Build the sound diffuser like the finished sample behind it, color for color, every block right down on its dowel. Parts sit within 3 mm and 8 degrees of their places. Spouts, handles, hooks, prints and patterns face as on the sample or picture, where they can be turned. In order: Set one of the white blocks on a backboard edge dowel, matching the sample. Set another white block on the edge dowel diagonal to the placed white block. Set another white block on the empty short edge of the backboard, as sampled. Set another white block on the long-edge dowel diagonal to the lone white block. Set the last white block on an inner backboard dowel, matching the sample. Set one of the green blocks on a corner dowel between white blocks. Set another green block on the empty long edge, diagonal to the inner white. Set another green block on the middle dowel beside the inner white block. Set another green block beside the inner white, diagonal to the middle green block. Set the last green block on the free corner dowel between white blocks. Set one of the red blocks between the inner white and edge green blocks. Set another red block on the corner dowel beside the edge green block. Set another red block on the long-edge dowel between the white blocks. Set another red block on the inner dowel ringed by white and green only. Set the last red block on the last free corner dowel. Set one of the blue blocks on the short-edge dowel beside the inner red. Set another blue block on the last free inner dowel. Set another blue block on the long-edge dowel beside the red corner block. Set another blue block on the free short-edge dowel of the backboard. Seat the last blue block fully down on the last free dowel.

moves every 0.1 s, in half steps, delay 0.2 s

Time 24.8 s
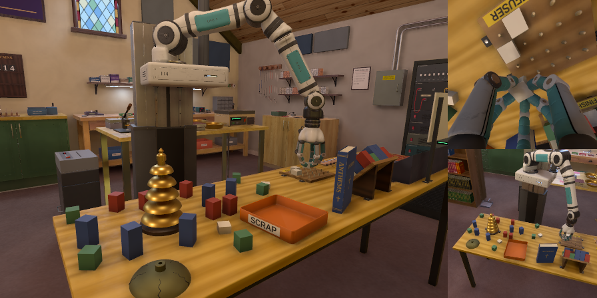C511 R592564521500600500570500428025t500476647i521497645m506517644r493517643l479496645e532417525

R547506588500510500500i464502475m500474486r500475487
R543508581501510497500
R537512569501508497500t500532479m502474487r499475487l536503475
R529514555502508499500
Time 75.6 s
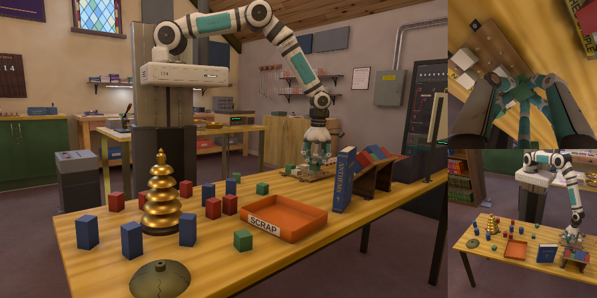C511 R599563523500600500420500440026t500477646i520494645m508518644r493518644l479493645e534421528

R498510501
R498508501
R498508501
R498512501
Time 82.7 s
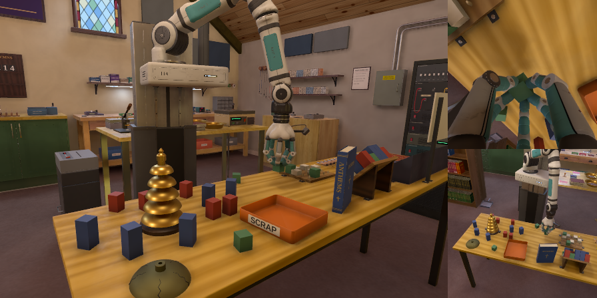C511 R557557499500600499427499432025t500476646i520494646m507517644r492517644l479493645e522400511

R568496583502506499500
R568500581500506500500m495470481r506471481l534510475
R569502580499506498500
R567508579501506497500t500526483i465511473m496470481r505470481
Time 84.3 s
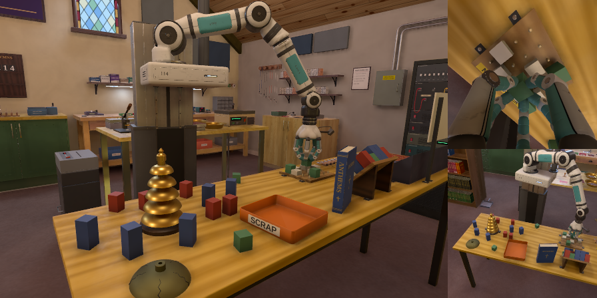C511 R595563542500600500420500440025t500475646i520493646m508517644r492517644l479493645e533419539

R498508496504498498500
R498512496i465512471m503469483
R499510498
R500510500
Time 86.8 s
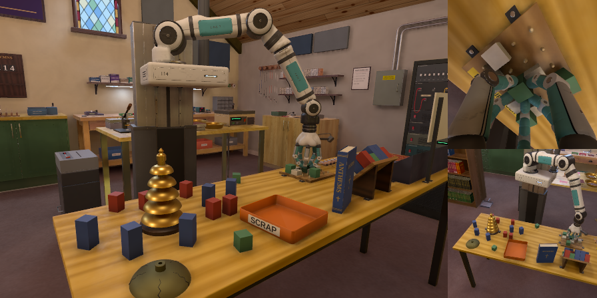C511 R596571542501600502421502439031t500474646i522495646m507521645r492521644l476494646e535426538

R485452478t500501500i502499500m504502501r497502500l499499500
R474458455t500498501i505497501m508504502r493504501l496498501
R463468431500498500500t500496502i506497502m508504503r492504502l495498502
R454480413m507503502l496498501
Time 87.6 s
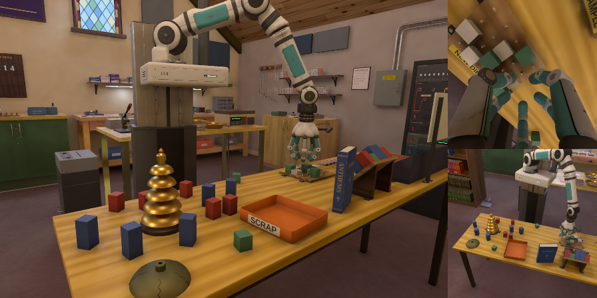C511 R585558522501600502421502439045t500469647i529491647m517525646r483525646l471491646e530409526

R447496403
R447496403
R447496403498498501500
R447496403
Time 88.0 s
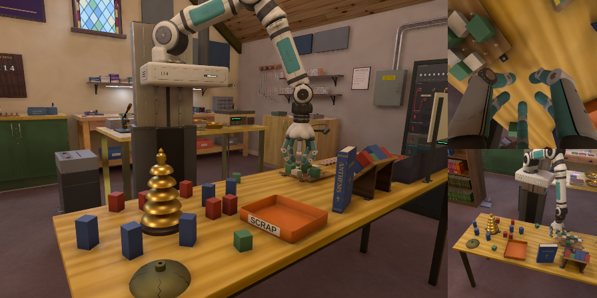C511 R574557500501600502422502438047t500469647i530490647m518525646r482526646l470491646e525406512

R447498403
R447498403
R447500403500498500500
R447500403
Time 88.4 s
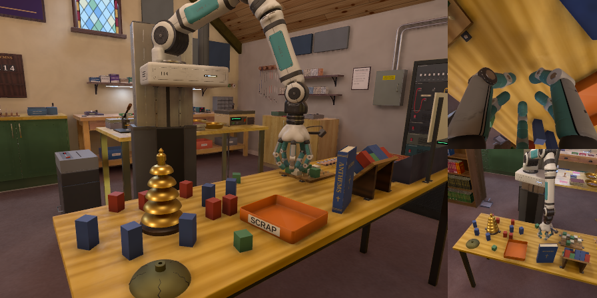C511 R563557478500600501422501437047t500469647i530490647m518525646r482526646l470491646e519404499

R447500403498498501500
R450500404
R448500405
R447500403
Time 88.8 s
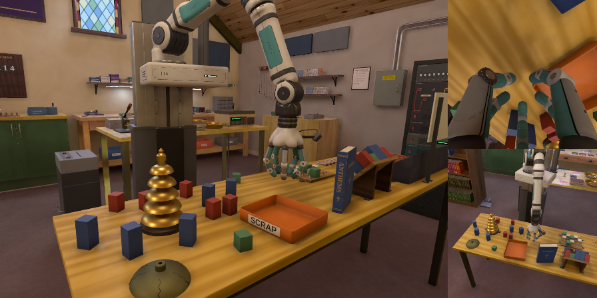C511 R551557457500600502423501436047t500469647i530490647m518525646r482526646l470491646e512405485

R447502403
R449504403497498499500
R447504403
R448504405
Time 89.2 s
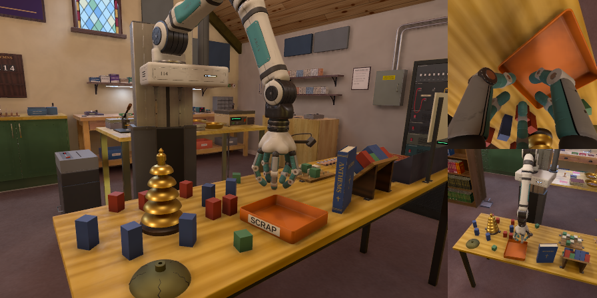C511 R540558435500600501423501436047t500469647i530490647m518525646r482526646l470491646e503409474

R450504404498498501500
R449506403
R449510407
R451514412
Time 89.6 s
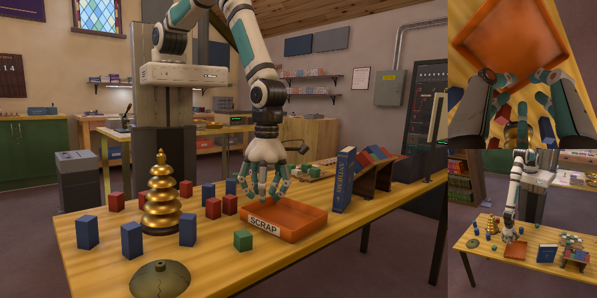C511 R529559414500600501424501435047t500469647i530490647m518525646r482526646l470491646e494415464

R459518424
R467520440
R478522464498498501500
R487520482
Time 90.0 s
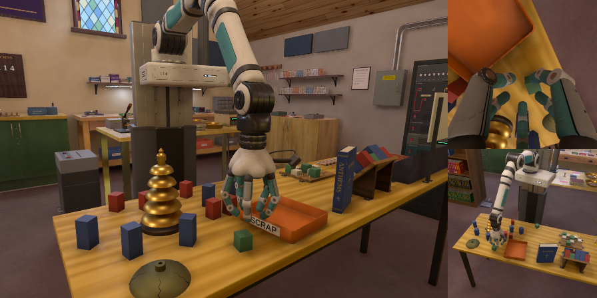C511 R519563394500600501424500435047t500469647i530490647m518525646r482526646l470491646e487426457

R494510492
hold
hold
hold
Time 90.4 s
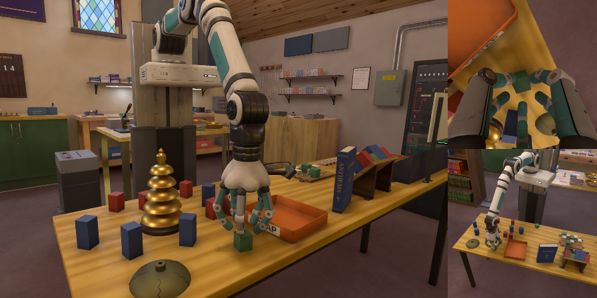C511 R515567389499600500425500434047t500469647i530490647m518525646r482526646l470491646e485433454

hold
hold
R501500502
hold
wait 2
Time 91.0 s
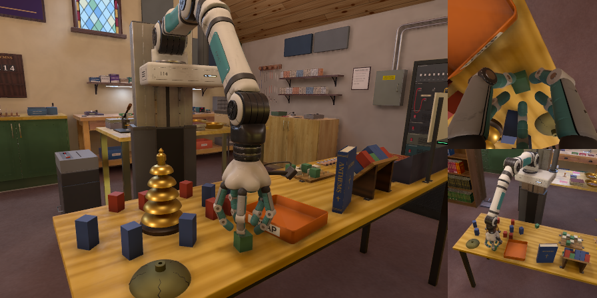C511 R516567389500600500425500434047t500469647i530490647m518525646r482526646l470491646e485433455

R496510502499498498500
R496522502499496498500
R496524502
R498518501t500502500i498501500m499499500r500499500l501500500
R498510501t500505500i495502500m497496500r502497500l504501500
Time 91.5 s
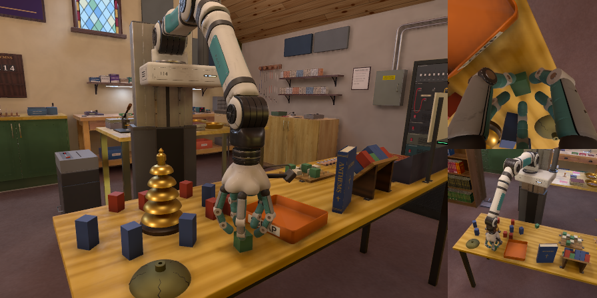C511 R516570389500600500426500433047t500469647i530490647m518525646r482526646l470491646e485435454

R499504503t500505500
R498500501500500500500t500505500i495501500m497496500r502497500l504501500
Rt500505500i495501500m497496500r502497500l504501500
Rt500505500i495501500m497496500r502497500l504501500
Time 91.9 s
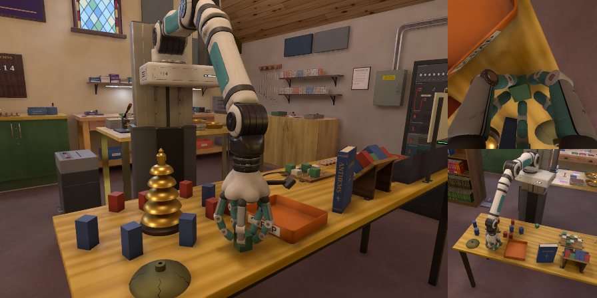C511 R516573389500600500426500433041t500473647i527492647m516523647r483524646l473491646e485438454

Rt500505500i495502500m497496500r502497500l504502500
Rt500500499i500500499m500500499r502497501l499500500
Rt500501499i498500499m499499499r500499500l502500499
R499496503t500511494i484504492m490487492r508488493l516504492
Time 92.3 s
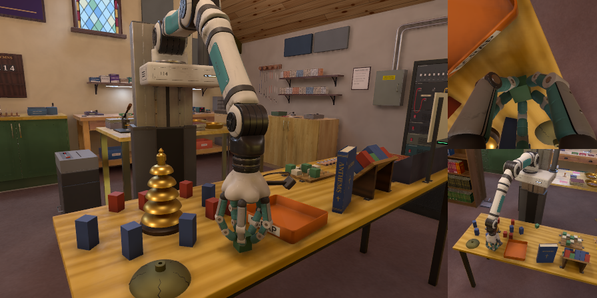C511 R516573389500600500426500433032t500477647i523493647m514519647r485521646l475492647e485438454

R499478503t500521489i472509483m483477483r516478483l529509483
R501456506t500527483i464511474m478471475r521471475l537512474
R510440520500498500500i467507476m479475477l537512473
R520432537i470502480m478481481
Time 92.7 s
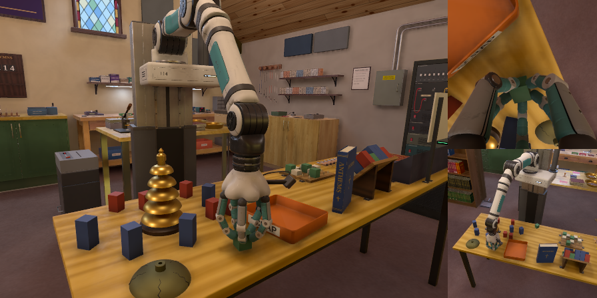C511 R516572389500600500426500433027t500479646i520496645m513515645r486519646l476492646e485436454

R533436555500496500500i471500481m477482481
R543448575i470499481
R549464588502496499500i470498480m476483481r520471475
R552474590502496499500
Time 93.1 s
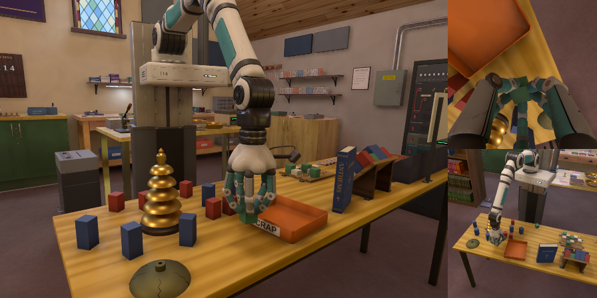C511 R520558396500600499427500431025t500480646i517500644m514511644r486519645l476493646e488421458

R554484589i470497480m475484481
R552490590501496502500
R553492592t500526483i470496481m474485482
R553494592502496499500
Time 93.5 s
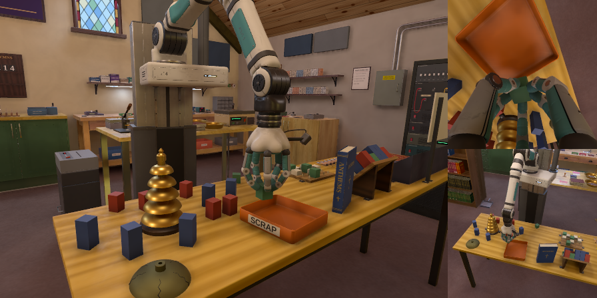C511 R532552416500600500429500430025t500480646i517500644m513511644r486519645l476493646e495409467

R553494592i470494481m474486482r521471474
R553494592500496500500
R553494592i470493482m473487482
R553496592502496499500
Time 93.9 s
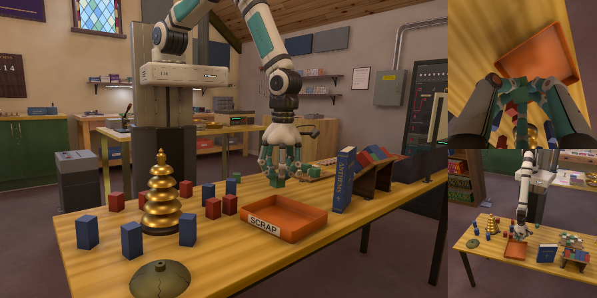C511 R545552436500600500431500428025t500480646i517499644m513511644r486519645l476492646e504405477

R552496590i470492482m472489483
R552496590501496497500
R553496592t500527482i470490482m472490483r522471473l537512472
R553498592500496500500
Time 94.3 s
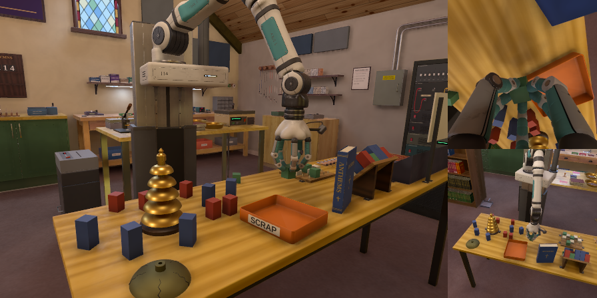C511 R557551456500600500433500426025t500480646i517499644m513512644r486519645l476492646e512402488

R553498592i471489482m471491483
R553500592502496499500
R553498592502496499500i471488483m471492484
R553498592500496500500
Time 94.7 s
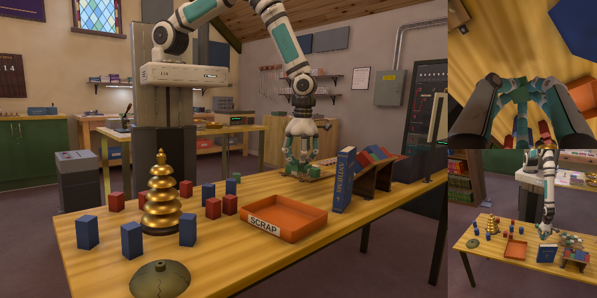C511 R570551476500600500435499424025t500480646i517499644m513512644r486519645l476492646e519402500

R553500592i471487483m470493484r522470472l538512472
R553502592502496499500
R553502592
R553502592501496497500
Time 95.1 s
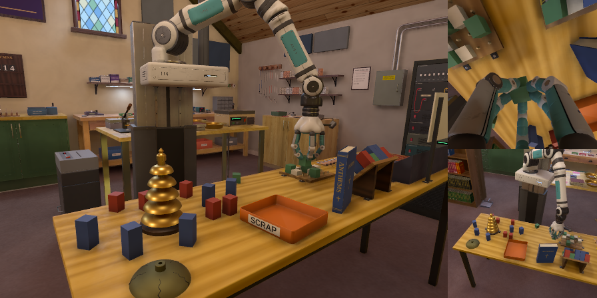C511 R582551497499600500437499422025t500480646i517499644m513512644r486519645l476492646e525405513

R553502592
R552504590500496500500
R550508587
R549512583502498499500
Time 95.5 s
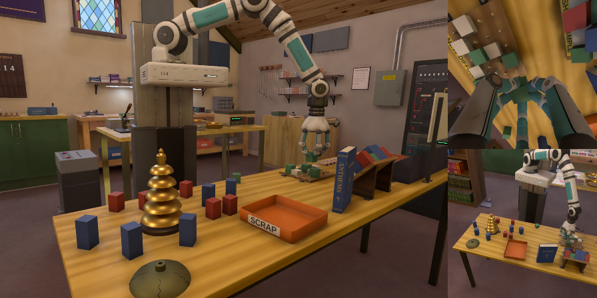C511 R595552517500600500439500420025t500480646i517499644m513512644r486519645l476492646e530411525

R541514571501498497500i472487484m470494485l538512471
R530518554499496498500
R517520536
R510518520
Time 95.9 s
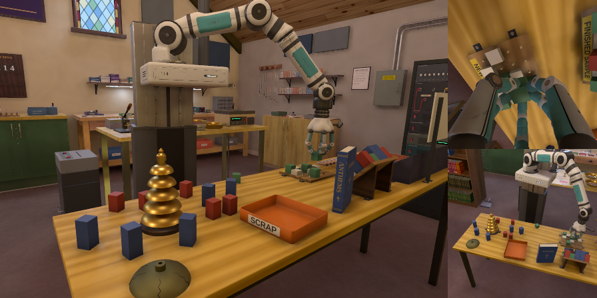C511 R606555535500600500441500419025t500480646i517499644m513512644r486519645l476492646e533420535

R503510507502500499500
R498502501
Rm471494485r522469471
hold
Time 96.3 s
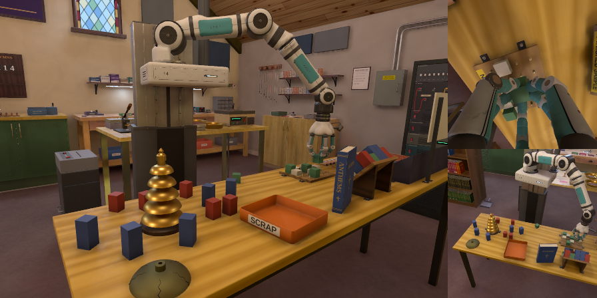C511 R609559540500600500442500418025t500480646i517498644m513512644r486519645l476492646e535426537

hold
hold
R500498500502498499500
R503502501502496499500t499527482i473486485l538512470
R502512499
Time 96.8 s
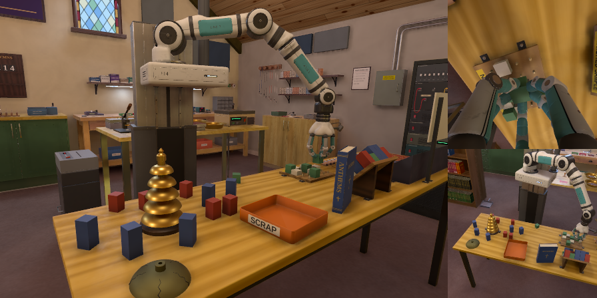C511 R609559540500600500442500418025t500480646i517498644m513512644r486519645l476492646e535426537

R498522501
R498526501
R498526501
R496520500
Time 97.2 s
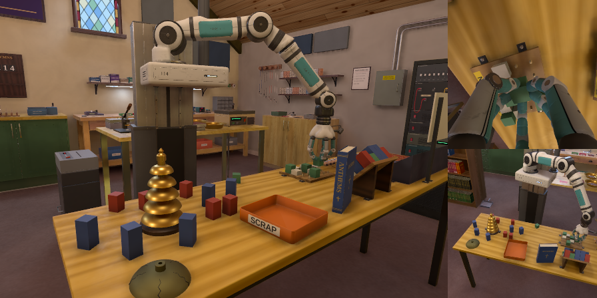C511 R610563540500600501444501417025t500480646i517498644m513512644r486519645l476492646e535429537

R493512499
R494512501
R496516500
R496518502
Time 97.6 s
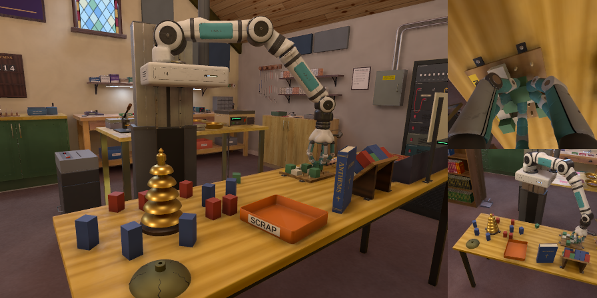C511 R609568540500600501444501417025t500480646i517498644m513512644r486519645l476492646e536433537

R496522500t499526483i474487486m472495486r521469471
R496530500t499526483r521470473
R494532501
R494528501t500525484i470506477m480477477r520472477l536511475
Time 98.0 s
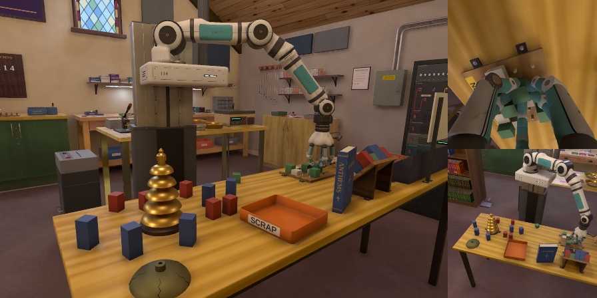C511 R609571540500600501444501417025t500480646i517498644m513512644r486519645l476492646e536436537

hold
hold
R496520500t500519489i477504484m483482484r516478484l529509483
R496512500t500507497i491501496m494494496r506492496l511503496
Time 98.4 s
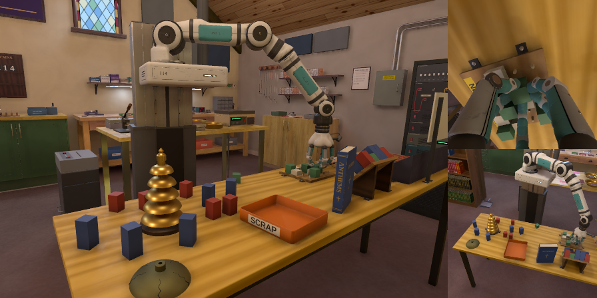C511 R609571540500600501444501417024t500481645i517500643m513511643r486519645l476493645e536438537

R496508502t500499500i500499500m500500501r500499500l501500500
R496504502i500499500m500501500r500499500l500499500
R496500500t500499500i501499500r500499500
R496496502t500499500m500500499r499500500l500500499
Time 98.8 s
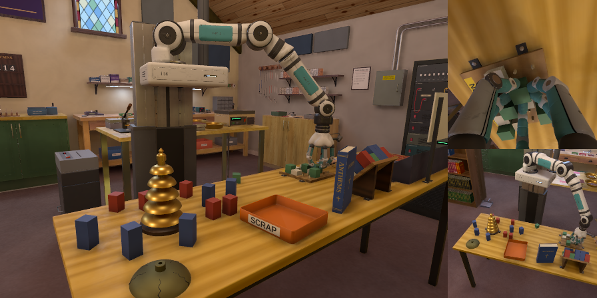C511 R609571540500600501444501417027t500480645i518500644m514513645r486521645l474493646e536437537

R498494501t500497499i502499499m501502499r498501499l498500499
R498490501t500493500i507496500m503507500r496504500l496499499
R498472501i509493501m503510501r496504500l495498500
R493456499497498499500t500495501i507493502m502508502r497504501l497498501
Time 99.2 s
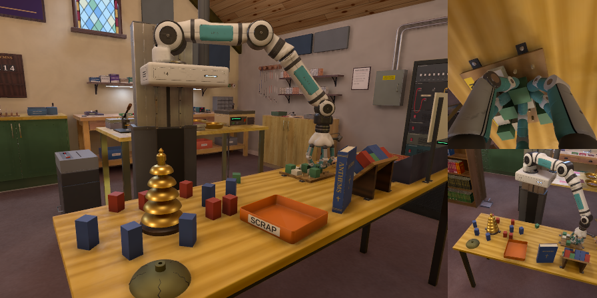C511 R609571540500600501444501417032t500477645i520499644m515514644r484522645l473492646e536437537

R477452493497494499500t500498501i504495502m501505502r499501501l499499501
R456460488500492500500t500497501i503497502m501504502r499501501l499499501
R433468477501488502500m501503501l501500500
R413476471501484502500r500499500l501500500
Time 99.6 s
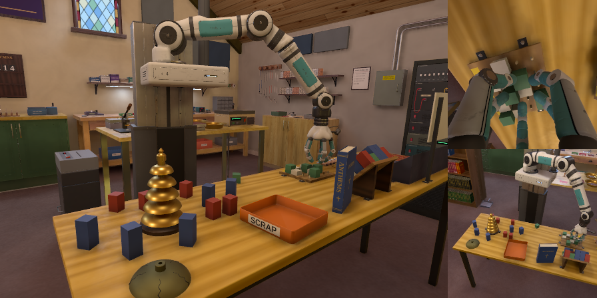C511 R606563539501600500446500416044t500471646i528492646m517523646r481526646l469490646e535428537

R402484467500482500500
R397488465500482500500
R392492465498482501500
R391494463498482501500
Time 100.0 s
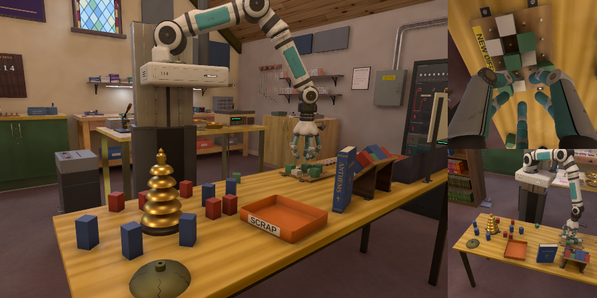C511 R587558533501600500457501410047t500469647i529491647m518525647r481526646l470490646e531412534

R394498464501482502500
R394500464501484502500
R392504465498482501500
R394504464498482501500
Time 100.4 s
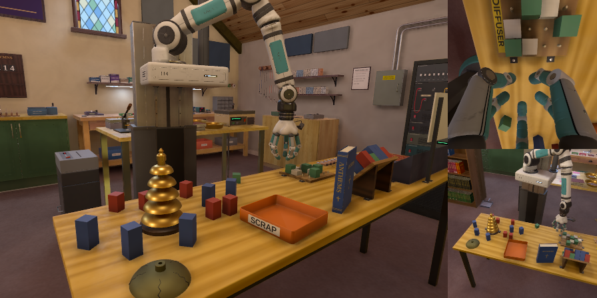C511 R564557525500600501470501405047t500469647i529491647m518525647r481525646l470490646e526401528

R395508466500482500500
R395510466500482500500
R397514465501482502500
R403516469501484502500
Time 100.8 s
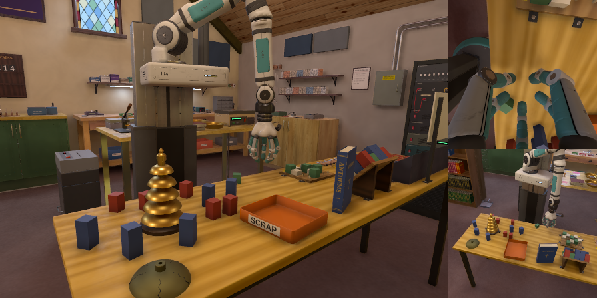C511 R540559517501600500483500401047t500469647i529491647m518525647r481525646l470490646e522396521

R416520474500486500500
R434522478500488500500
R457524485500492500500
R477522493500494500500
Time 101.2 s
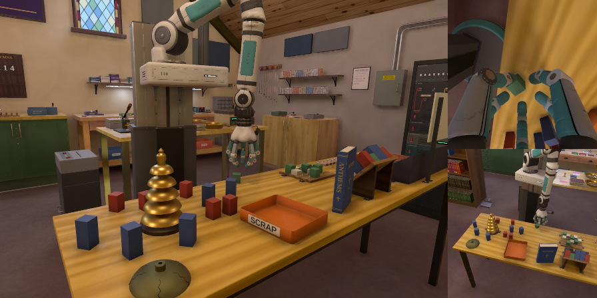C511 R521563511500600500495500400047t500469647i529491647m518526647r481525646l470490646e521398511

R490512498
R496504500
hold
R498498501
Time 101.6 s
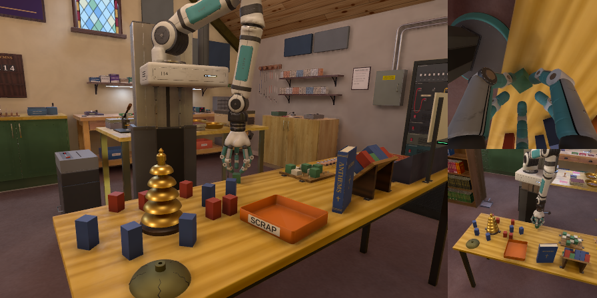C511 R517567509500600501499501400047t500469647i529491647m518526647r481525646l470490646e522403506

R498500501
R498510501
R498522501
R498524501
R498518501t500502500i498500500m499498500r501499500l501500500
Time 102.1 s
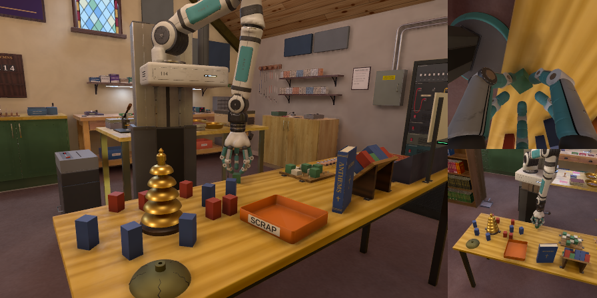C511 R517568509500600500498500400047t500469647i529491647m518525647r481525646l470490646e523404506

R498512501t500505500i495501500m497496500r503497500l504501500
R500506500t500505500m497496500r503497500
Rt500505500i495502500m497496500r503497500l504502500
Rt500505500i495502500m497496500r503496500l504502500
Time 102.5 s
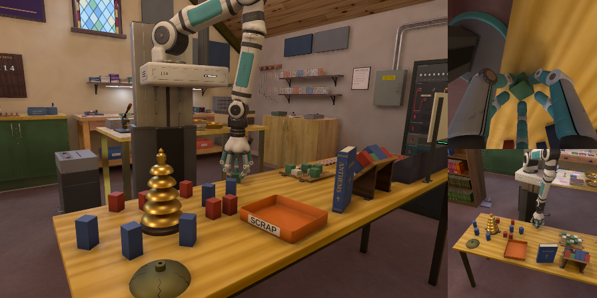C511 R517573509500600500498500400044t500471647i528491647m518524647r482524646l471490646e524409505

Rt500505500i495502500m497496500r503496500l504502500
Rt500500499i495502500m500499500r503496500l504501500
Rt500500499i497501500r500500499l505501500
Rt500507497i493502496m495492496r504494496l506502497
